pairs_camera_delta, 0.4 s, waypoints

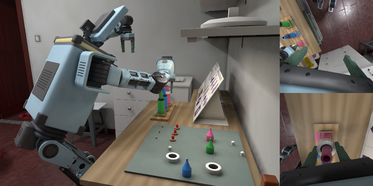R 189 -12 1498, 3 97 24, 100 -1 -8, 50. L -86 -302 1532, 3 97 24, -60 -17 78, 110. Base. Camera 476, -3 -97 -24

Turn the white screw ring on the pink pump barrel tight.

R: position x=+0 y=+1 z=+0 rotation rx=+0.0 ry=-0.1 rz=+0.1 grip=+11 | L: position x=+0 y=+0 z=+0 | base forward=+0 left=+0 turn_left=+0.0
